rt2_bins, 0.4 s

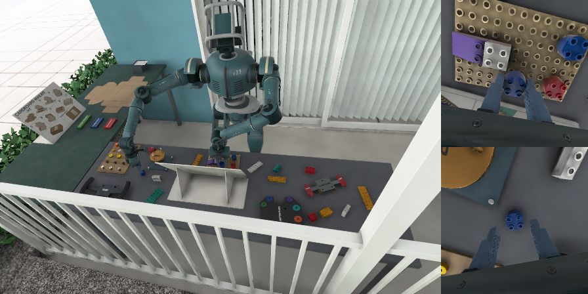R 529 -482 58, 0 0 -100, 82 57 0, 46. L 426 -8 40, 0 0 -100, -11 99 0, 30. Base. Camera 1312 329 1129, -66 -24 -71, -22 97 -13

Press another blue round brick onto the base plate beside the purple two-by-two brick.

0 128 128 128 128 128 128 149 128 128 120 128 127 128 255 128 128 128
